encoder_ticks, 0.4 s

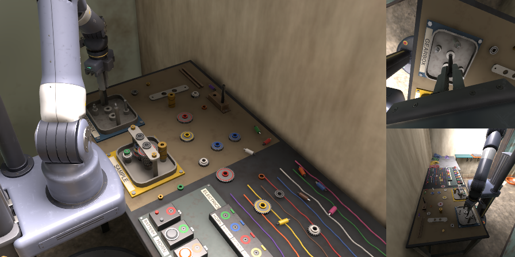R joints -58 36 93 0 50 113, 293 369 132, 0 0 -100, 82 57 0, 11. Torso joints 585. Base. Camera -48 -752 939, 40 63 -67, 85 -53 1
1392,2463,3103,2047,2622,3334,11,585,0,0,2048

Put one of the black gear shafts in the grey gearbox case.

1393,2471,3105,2047,2612,3333,0,585,0,0,2048
